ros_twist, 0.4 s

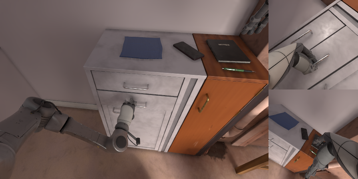R 518 -282 504, 0 0 -100, 100 0 0, 104, tips 9 -10 133, 25 112 135, 7 113 135, -11 113 131. L 576 67 61, 80 -9 -59, -59 6 -81, 5, tips 17 -42 134, 25 -64 135, 7 -62 135, -10 -44 68. Camera 135 8 684, 67 8 -74, 12 -99 0

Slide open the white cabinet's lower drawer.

right_twist: {linear: {x: -0.001, y: -0.001, z: 0.000}, angular: {x: 0.00, y: 0.00, z: 0.00}}
right_gripper: {position: 0.104}
right_thumb: {thumb_x: 0.000, thumb_y: 0.000, thumb_z: 0.000}
right_index: {index_x: 0.000, index_y: 0.000, index_z: 0.000}
right_middle: {middle_x: 0.000, middle_y: 0.000, middle_z: 0.000}
right_ring: {ring_x: 0.000, ring_y: 0.000, ring_z: 0.000}
left_twist: {linear: {x: -0.199, y: 0.001, z: 0.000}, angular: {x: 0.00, y: 0.00, z: 0.00}}
left_gripper: {position: 0.000}
left_thumb: {thumb_x: -0.001, thumb_y: 0.002, thumb_z: 0.000}
left_index: {index_x: 0.000, index_y: 0.000, index_z: 0.000}
left_middle: {middle_x: 0.001, middle_y: 0.002, middle_z: 0.000}
left_ring: {ring_x: 0.000, ring_y: -0.001, ring_z: -0.009}
